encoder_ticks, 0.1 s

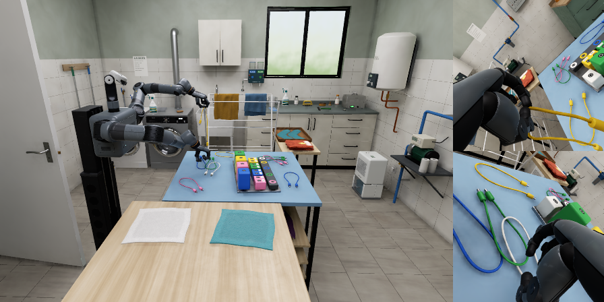R joints 88 33 -97 102 48 -48 74, 554 123 70, 0 1 -100, 83 56 0, 13, tips 17 26 108, 26 67 109, 6 44 75, -13 40 67. L joints 54 125 -40 126 90 -51 37, 524 412 374, 19 15 -97, -98 -3 -20, 0, tips 18 -49 106, 25 -62 108, 6 -45 63, -14 -42 56. Torso joints 705. Base. Camera 820 -1502 736, -6 94 -34, 100 7 0
3048,2428,944,3207,2599,1507,2889,13,17,26,108,26,67,109,6,44,75,-13,40,67,2667,3475,1598,3486,3072,1465,2466,0,18,-49,106,25,-62,108,6,-45,63,-14,-42,56,705,0,0,2048

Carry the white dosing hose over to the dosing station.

3047,2436,937,3214,2615,1558,2814,13,17,26,108,26,67,109,6,44,74,-13,40,66,2667,3475,1598,3486,3072,1465,2466,0,20,-61,98,24,-50,102,6,-45,64,-13,-42,57,705,0,0,2048
